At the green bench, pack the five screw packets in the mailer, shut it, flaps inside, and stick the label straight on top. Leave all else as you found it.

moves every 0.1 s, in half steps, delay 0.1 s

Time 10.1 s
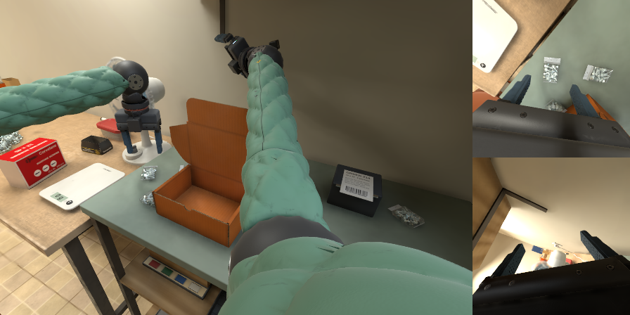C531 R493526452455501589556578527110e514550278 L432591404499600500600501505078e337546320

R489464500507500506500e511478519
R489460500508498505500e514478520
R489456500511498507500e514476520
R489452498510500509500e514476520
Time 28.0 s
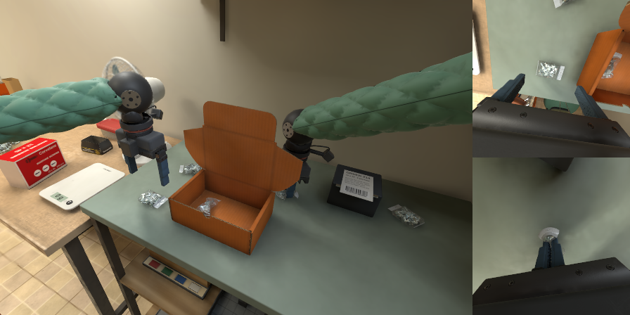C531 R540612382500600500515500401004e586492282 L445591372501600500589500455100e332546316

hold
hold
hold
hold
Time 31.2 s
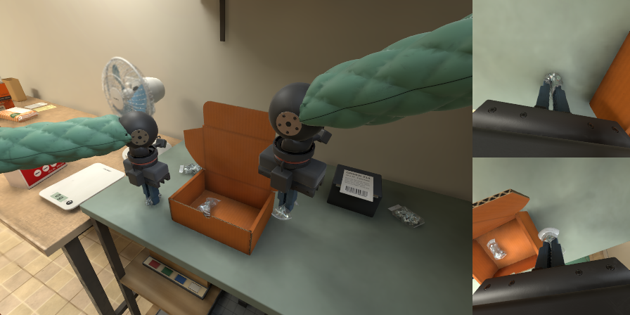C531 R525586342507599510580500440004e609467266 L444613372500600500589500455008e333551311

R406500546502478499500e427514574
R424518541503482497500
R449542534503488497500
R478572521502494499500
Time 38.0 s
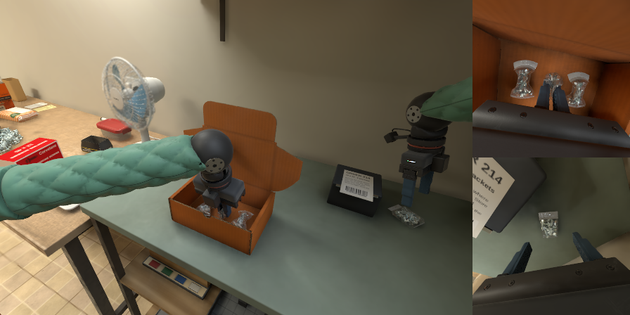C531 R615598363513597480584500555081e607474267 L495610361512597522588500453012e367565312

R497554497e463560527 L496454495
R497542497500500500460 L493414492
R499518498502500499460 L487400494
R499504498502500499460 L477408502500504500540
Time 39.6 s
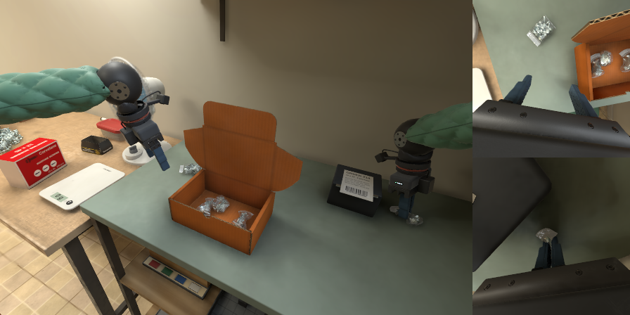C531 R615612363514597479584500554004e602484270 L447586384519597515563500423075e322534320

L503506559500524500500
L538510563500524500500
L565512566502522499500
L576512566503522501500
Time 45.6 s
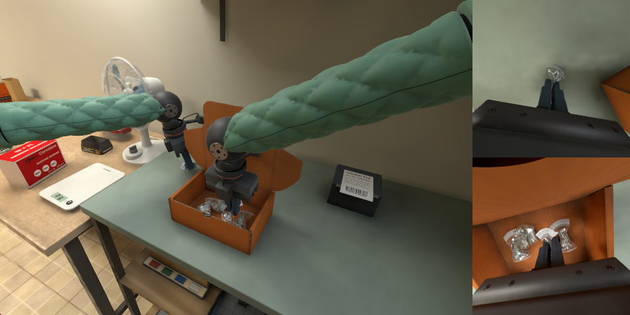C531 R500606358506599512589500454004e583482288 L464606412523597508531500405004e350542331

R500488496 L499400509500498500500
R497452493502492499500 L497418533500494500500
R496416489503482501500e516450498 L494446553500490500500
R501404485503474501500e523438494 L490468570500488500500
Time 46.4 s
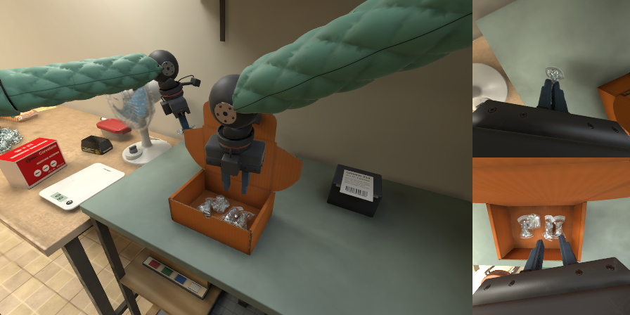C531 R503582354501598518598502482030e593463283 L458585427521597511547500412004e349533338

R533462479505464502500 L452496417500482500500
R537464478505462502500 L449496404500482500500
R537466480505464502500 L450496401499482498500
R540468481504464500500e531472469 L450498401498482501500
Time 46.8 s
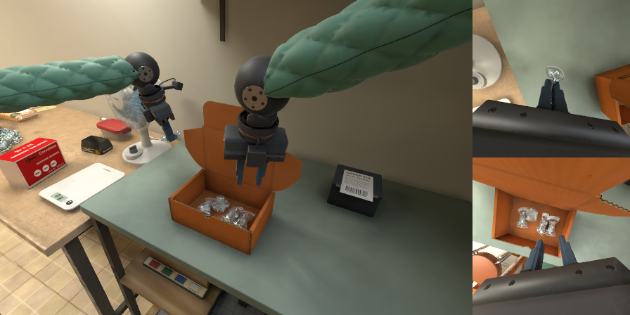C531 R509575350495598521600504506030e600458277 L449585412520597515556501417004e336533331

R538466482504462500500e527468471 L454500404498482501500e472498476
R536466482505462502500e529470468 L470498409500482500500e455498465
R536468482503464503500 L494500415499482498500e476508475
R536468487505462502500 L529498423499482498500
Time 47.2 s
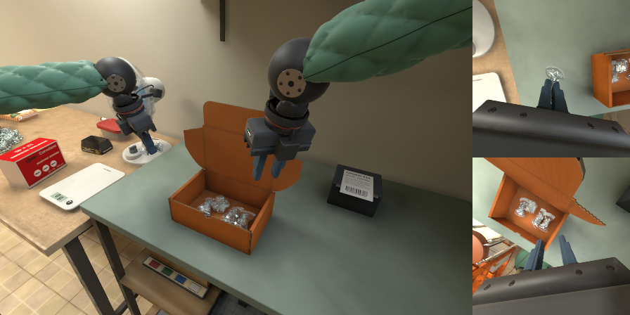C531 R517569347488597522594504533030e608451268 L441585392518597517567501426004e322532322

R534470494505464502500 L562498437500482500500
R534474500504464500500 L584498443501482502500
R534476506504462500500e511490483 L595498446500482500500
R532480512505464502500e510496486 L596496447500482500500
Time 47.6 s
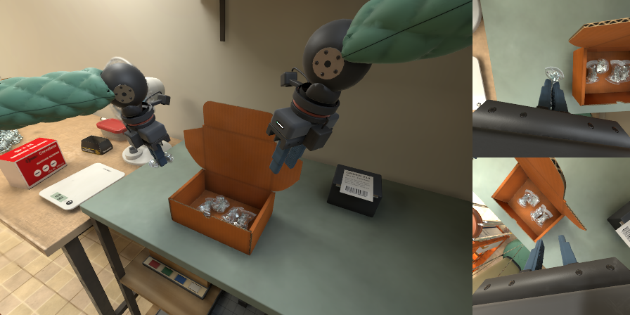C531 R524563346481596521582503558030e613446260 L454585379515597519577500436004e327539320

R530482519505464502500e507506491 L596496447500482500500
R526484524505464502500e505514496 L594494448500482500500
R526486531507462502500 L593498446500484500500
R528490535507462502500 L587508453500484500500
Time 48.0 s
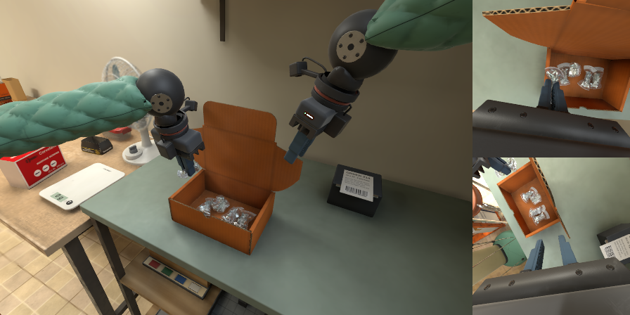C531 R530560351474595519563502577030e616444257 L475585368513597520585500447004e346550320

R528490535504466500500 L576524463500486500500
R518494521503478501500 L551554483
R505496507 L525578499502498499500
L507578506
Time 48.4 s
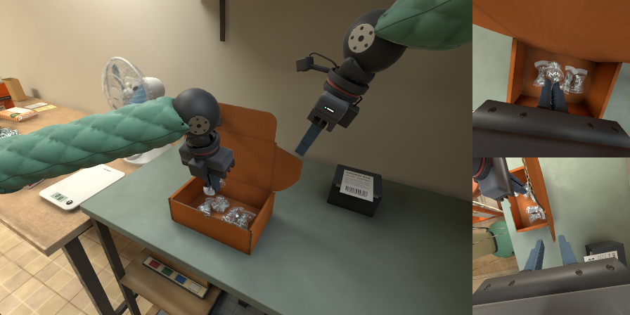C531 R536559357469594515546501589030e617449256 L489594363511597521588500453004e362559317

L501566502
L498536501
L497510499
hold
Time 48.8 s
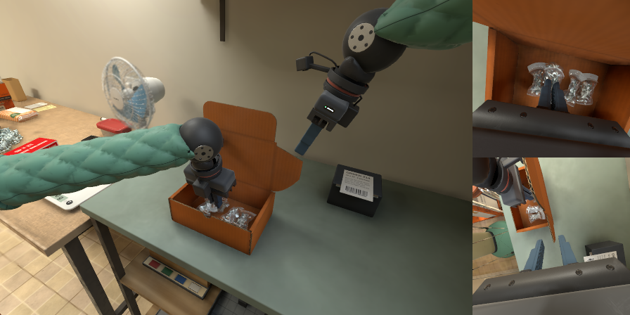C531 R535559357470594516546500589030e617449256 L489606364512597522588500453004e363562313

hold
hold
hold
R497496497 L497496499
L497496499500498500500
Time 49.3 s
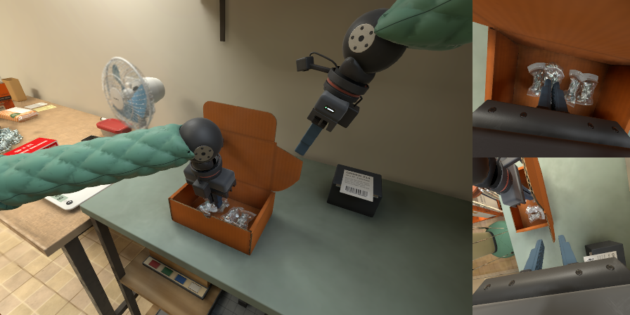C531 R535559358470594516546500589030e617449256 L489606364511597522588500453004e363562313

R497496497 L497498499
hold
hold
hold
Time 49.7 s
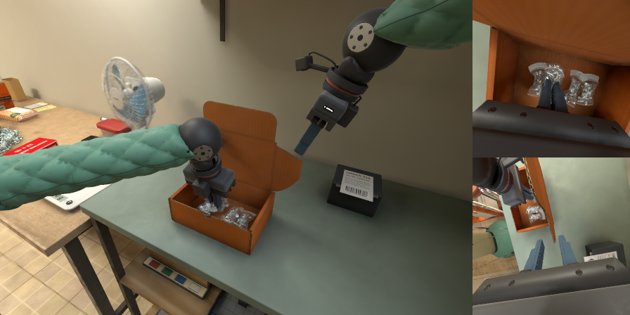C531 R535559357470594516546500589030e617449256 L489606364511597522589500454004e362562313

hold
hold
hold
hold
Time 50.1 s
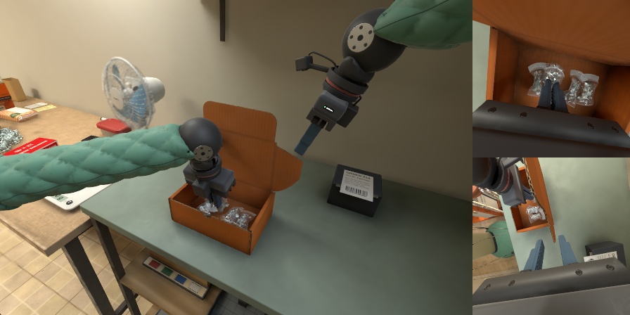C531 R535559357470594516546500589030e617449256 L489606364511597522589500454004e362562313

L499496498500500500526
hold
hold
L499498498
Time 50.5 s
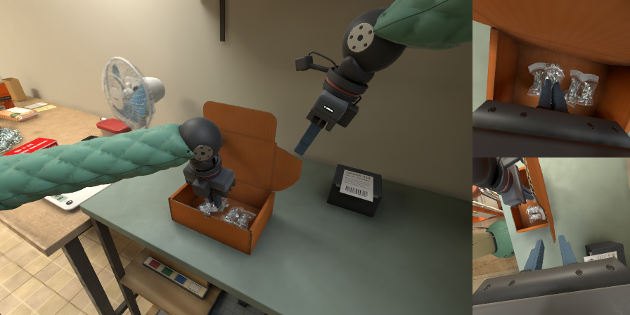C531 R535559357470594516546500589030e617449256 L489606364511597522589500454006e362562313

hold
hold
hold
hold
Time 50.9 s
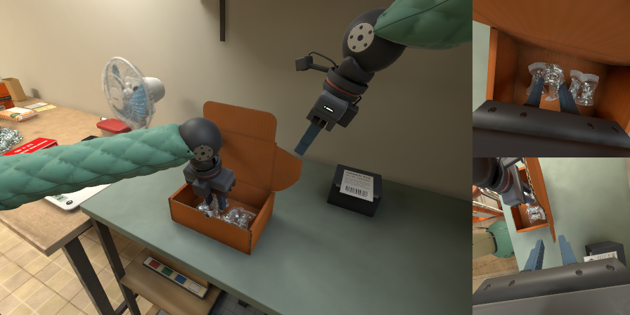C531 R535559357470594516546500589030e617449256 L489606364511597522589500454030e362562313

L499474496500506500500e503494520
Re493506511 L497432493500514500500e495480534
L493404492501522497500
L490402495501526497500
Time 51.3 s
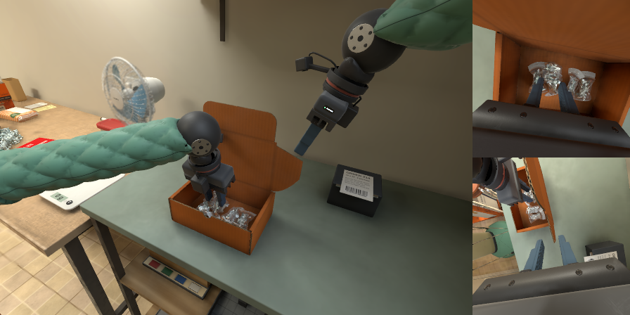C531 R535559357470594516546500589030e617449256 L489600363512597521587500450030e361560316

L480424499499530498500
L477438506499532498500
L471452513499534498500
L468462516501536497500
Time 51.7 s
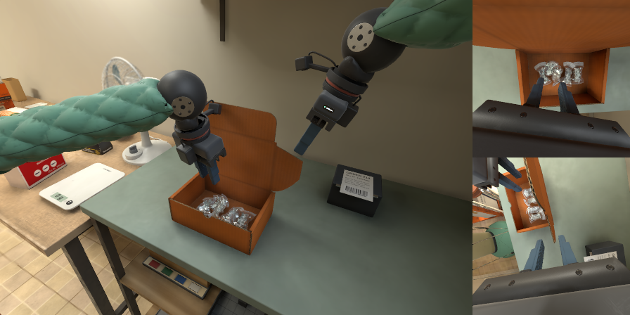C531 R535559357470594516546500589030e616448256 L485583364518597518574499432030e354552323

L466464517501538497500
L464464518501538497500
L464464518501538497500
L465466515501536497500
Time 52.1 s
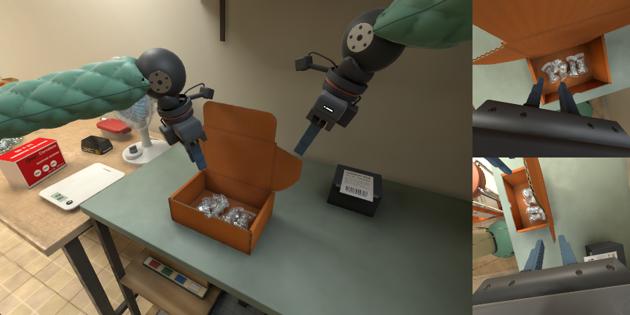C531 R535559358470594516546500589030e616448256 L478576368524596513553498415030e344543327

L466464517501536497500
L468464516499538498500
L470466517499538498500
L473470521501538497500
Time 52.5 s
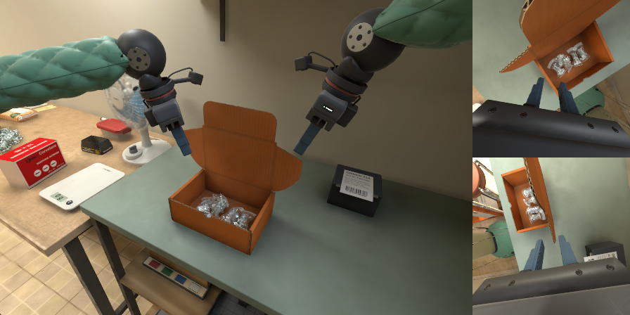C531 R535559358470594516546500589030e616448256 L471569372529596506527498404030e335534330

L479472525501538497500
L486474526501536497500
L493476528501536497500
L497478533501536497500
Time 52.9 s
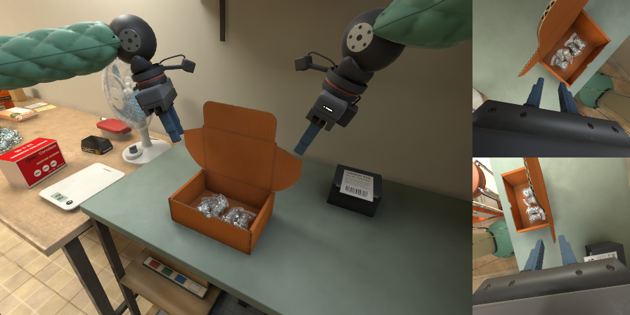C531 R535559358470594516546500589030e616448256 L466563378532595498496499400030e331526334

L502482535501538497500
L510486539501538497500
L513488542501536497500
L515490541501536497500
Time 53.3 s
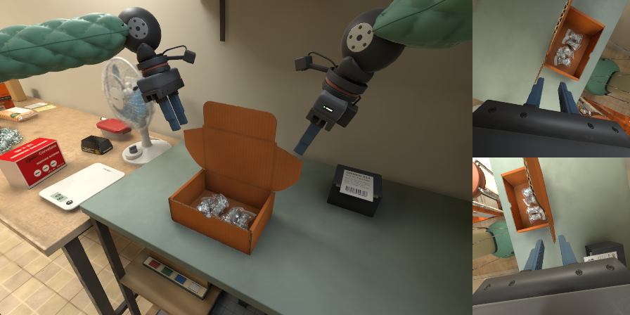C531 R535559358470594516546500589030e616448256 L466560385532594490472500404030e335523338

L514490531501528497500
L507494514500514500500
hold
hold
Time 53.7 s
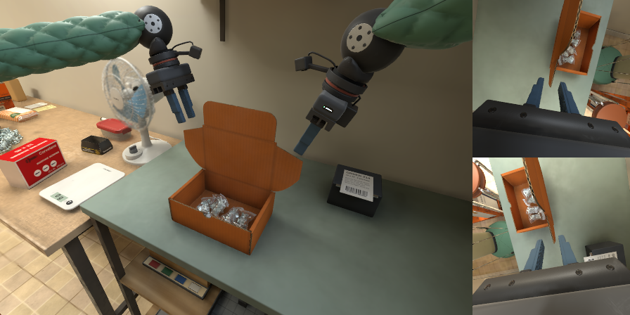C531 R535559358470594516546500589030e616448256 L469559393531594484454500411030e340522342

hold
hold
hold
L503498497
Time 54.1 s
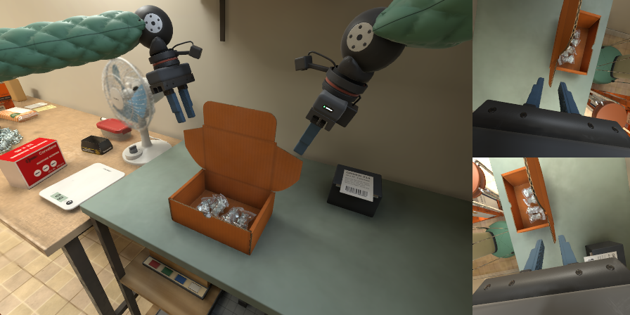C531 R535559357470594516546500589030e616448256 L469559392530594484454500411030e341522342

hold
hold
L500496496
hold
hold
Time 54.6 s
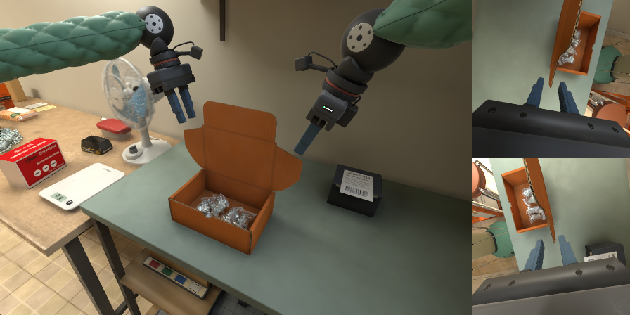C531 R535559358470594516546500589030e616448256 L469559392530594484454500411030e341523342

Le509486514
Le504468522
Le501460525
hold
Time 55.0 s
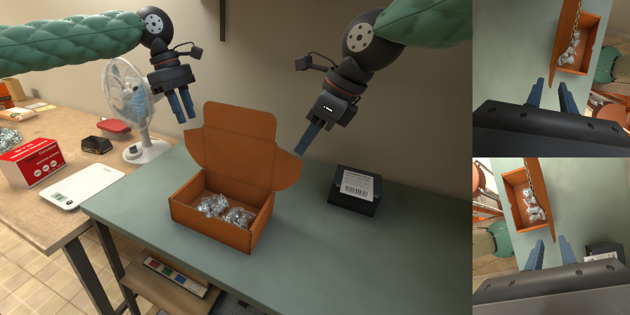C531 R535559358470594516546500589030e616448256 L469559392530594484454500411030e339519344

Le510492511
hold
hold
hold
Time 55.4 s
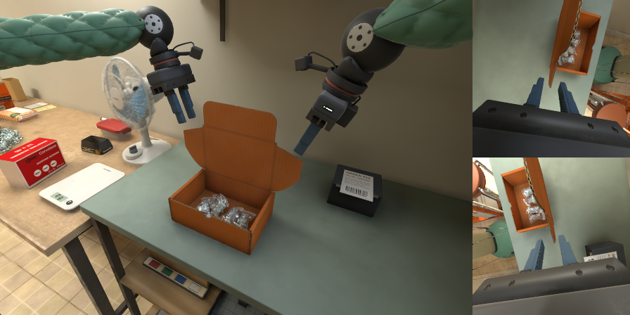C531 R535559358470594516546500589030e617448256 L469559392530594484454500411030e338515345

R494520502502498499500 L508518493502498499500
R488540509504498499500 L515538488504496499500
R486546509 L515544488
R488536507e481528528 L512534491
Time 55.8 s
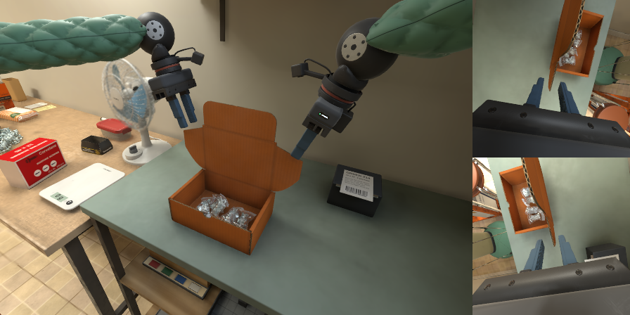C531 R533563359470594516545499589030e615451258 L470563391531594486455501411030e339517345

R488532502 L512532491
R490528502 L512528491
R496516500 L508516493
hold
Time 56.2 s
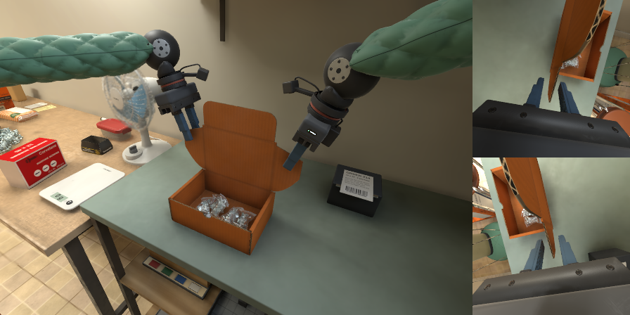C531 R531571360470594517545499589030e613455262 L473571390531594486455501411030e341520343

hold
R500498496500500500470 L499496498500500500470
hold
hold
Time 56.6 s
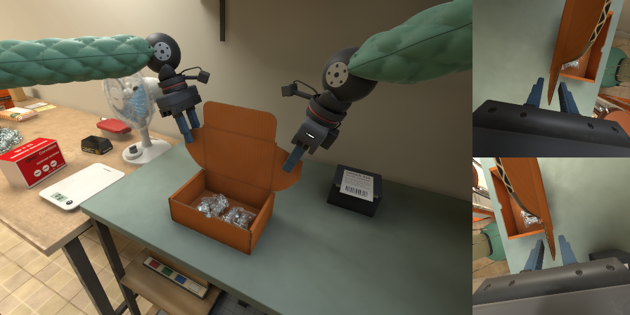C531 R531572360470594517545499589029e612456262 L473572390531594486455501411030e341520343

hold
hold
hold
hold
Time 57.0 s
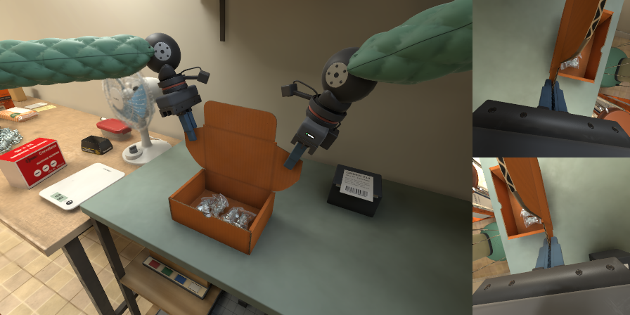C531 R531572361470594517545499589002e612456262 L473572390531594486455501411002e341520343

hold
hold
hold
hold
R502496495
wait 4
R499498492500516500500 L497496493500484500500
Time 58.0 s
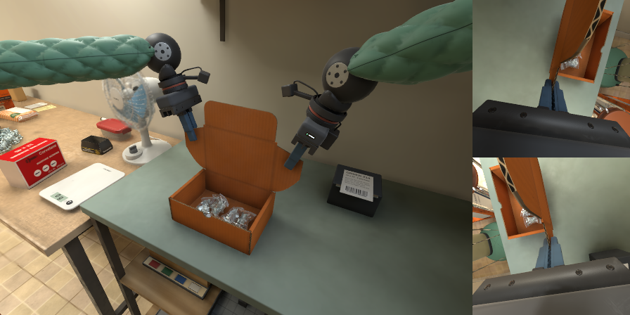C531 R531572360470594517545499589002e612456262 L473572390531594486455501411002e341520343

R496498489500532500500 L496496489500468500500
R493498486502540499500 L494496485502462499500
R493498488500540500500e488492515 L497496486502462499500
R493498488500538500500e488494515 L499498485500460500500
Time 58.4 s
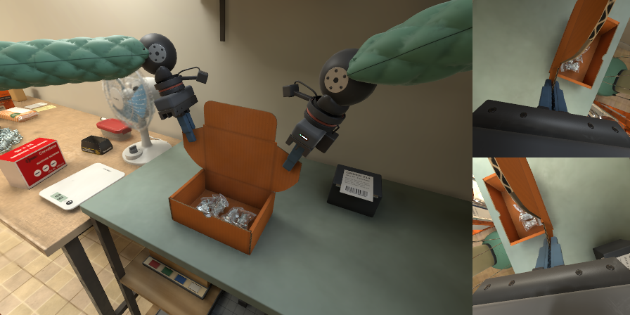C531 R530572359474594523561498579002e613453262 L473572388534594492472502404002e338521341

R493498488502538499500e488500515 L499498485502462499500
R491498488504540499500 L499498485504462499500
R491498488504538499500 L501498485503462497500
R491500486504538499500 L500498483503462497500
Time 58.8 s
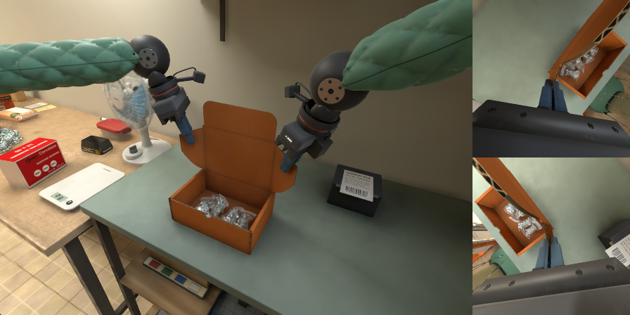C531 R528572357481593531581497559003e612451263 L472572386536593503500503400002e334523338

R489498487504540499500 L499498481503462497500
R487500488506540498500 L499500481505462496500
R487502488508538499500 L501500480506462493500
R487502488510538498500e491540510 L501500480506462493500
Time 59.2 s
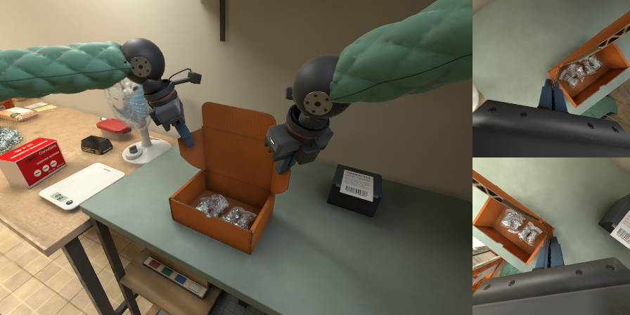C531 R526572355492592538594495533003e613457262 L472572383536592515528505404002e332526334

R487502488510536498500 L502502482507464491500
R488502490511536500500 L502502482507464491500
R487504488513536500500 L503502480509464490500
R487504488515538499500 L503504480508464488500
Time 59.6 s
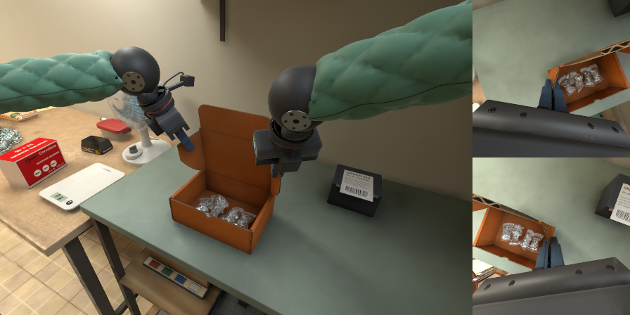C531 R523573353503589546600493507003e612466262 L472573380535589530553507416002e331532329

R485504488515536499500e480548516 L503504480510466486500
R485506488517534500500e480550514 L503506480510466486500
R485506488519534499500e476554515 L503506480512466485500
R485508488520534501500e478558510 L503508480511468483500
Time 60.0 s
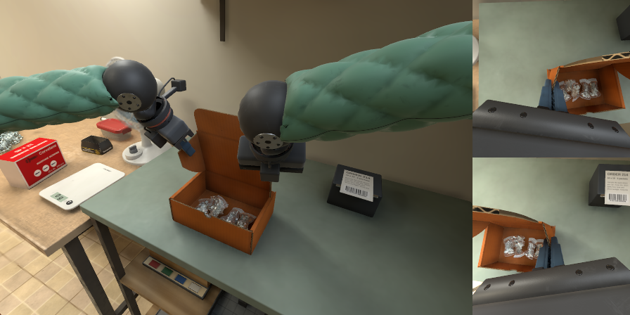C531 R520574352517583553598493480003e609476264 L473574376533583544574507433002e332540322

R486508490520532501500e474558512 L504508482510468481500
R486510492522530501500e474560510 L504510482512470481500
R488512490523528500500e474556510 L504512482514472480500
R488514485528518494500e476548509 L499516481520484480500
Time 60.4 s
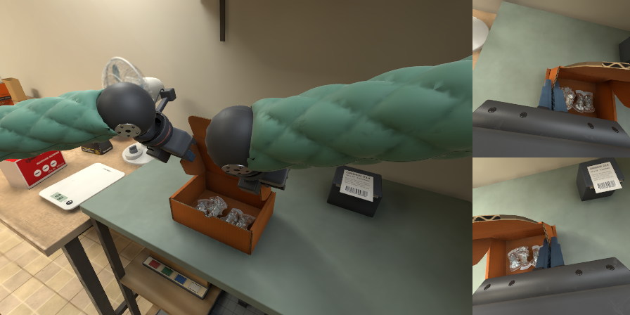C531 R516577350531573561589500454003e604492265 L473577372531573561589500455002e334552309

R489518481532508488500e475548507 L494520479529494481500
R490522480534502483500e474550505 L490524478534498483500
R493522481532500484524e474544505 L492524479530500484500
R495514487521500488500 L497516486520500490500
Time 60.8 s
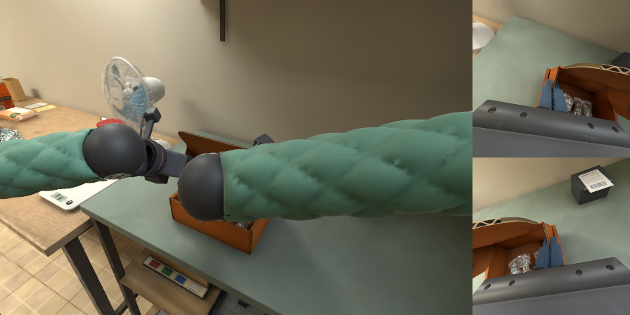C531 R514581347540557572586504449003e600499266 L472580369535557574591496459002e330556299

L500506494507500497500
hold
hold
R500496496 L500502496503500497500
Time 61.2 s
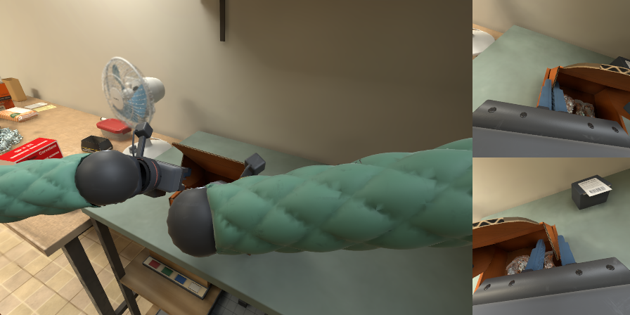C531 R514583346542548577586504450027e598502267 L471582368538548579591496459002e328558294

R498492490 L500506496507500495500
R489484476 L499510492512502493500
R482478464e500500500 L499510492514502493500e499510481
R476470453e502500499 L498512490514500493500
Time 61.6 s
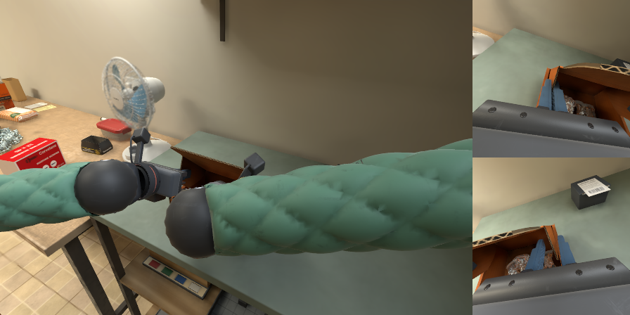C531 R513581344542548577586504450027e598502267 L471584367539543582591495459002e328560290

R481468448e503500497 L498512490514500493500
R512476446e522492479 L499514492516500492500
R548486452e541480461 L497514493516500492500
R570498465e551476449 L499512492512500493500
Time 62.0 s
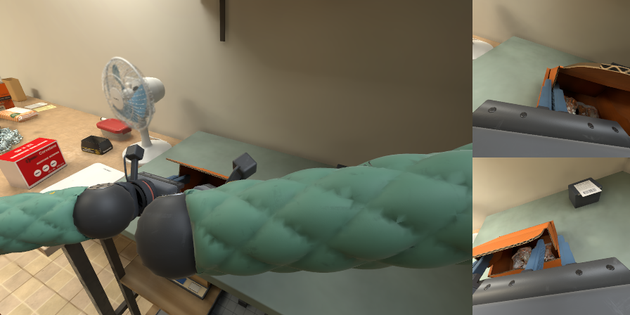C531 R510576334542548577586504450027e600502265 L471587366541530586591495458002e327563283

R569506479e545478454 L502508493509502495500
R545504490 L500504496
hold
hold
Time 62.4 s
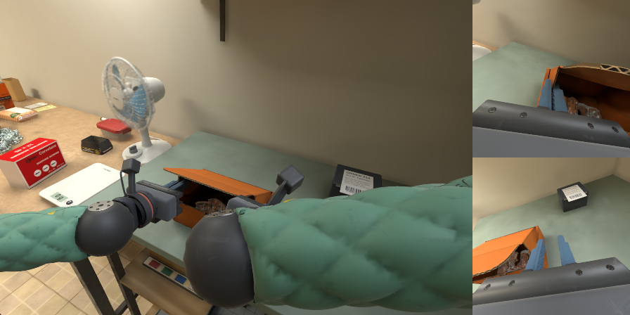C531 R523577329542548577586504450027e609497255 L471589365543522588590495457002e327565279

hold
hold
hold
hold
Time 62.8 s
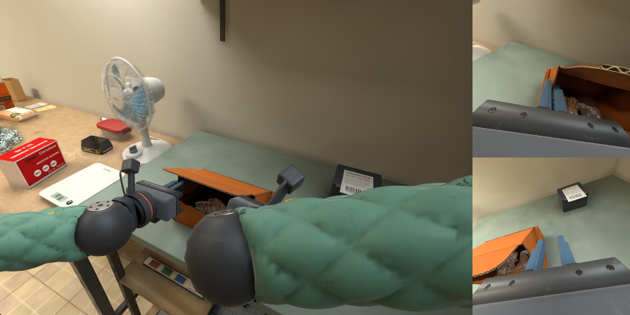C531 R523577329542548577586504450027e609498255 L470589365543522588590494457002e327565279

R527498526486500507500e516472492 L501500497500500500522
R551498556471498515500e530444484
R561496571466498519500e531434486 L501498497498500501500
R556498571466498519500e520440497 L499494492
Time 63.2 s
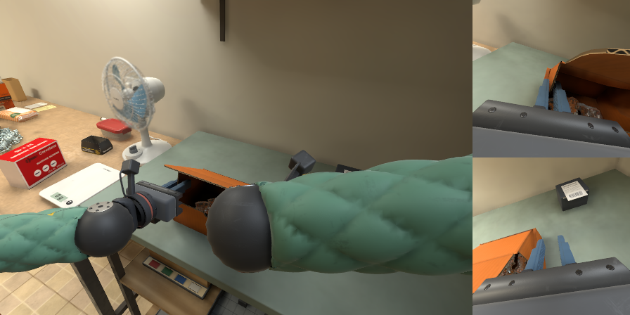C531 R528577335539558571586503450027e612492254 L470589365543522588590494457021e327565278

R553500574466498519500e511444507 L484480463
R548504576466498519500e501448519 L471464434501502504500
R539506575466498519500e490460529 L478458440501508515500
R534508579466498517500e477468543 L494460460503516526500
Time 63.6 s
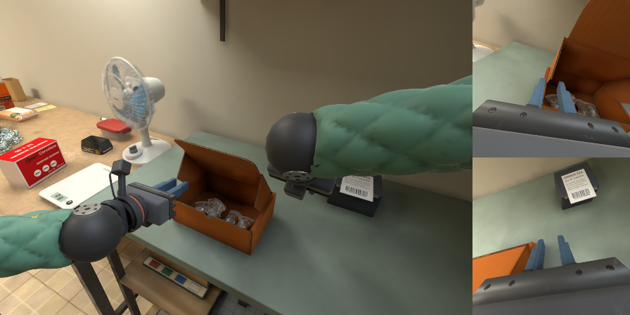C531 R539578351530578555587502450027e615480255 L467586359543523587590495457024e323562276

R520514578466498517500e466478553 L505464479504520533500
R500518570466498519540 L508466486504520533500
R480518561466498519540 L510466486504520533500
R459516549466498519540 L508464482504522533500
